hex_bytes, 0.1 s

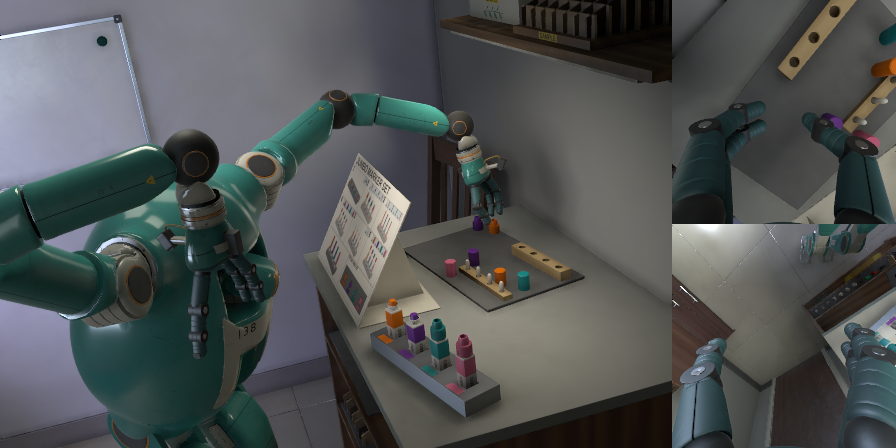R -223 486 920, 0 100 0, 38 0 93, 126, tips 0 -75 146, 12 74 147, -12 74 147. L 283 725 1739, 24 96 -15, -51 0 -86, 40, tips 0 29 145, 12 -28 146, -12 -28 146. Base. Camera 832, -5 37 93, 99 14 0

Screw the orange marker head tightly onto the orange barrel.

8008008008008008000008008008008008008008008008007A16DB8108487F4769AF0800800800800800800800800800800800800
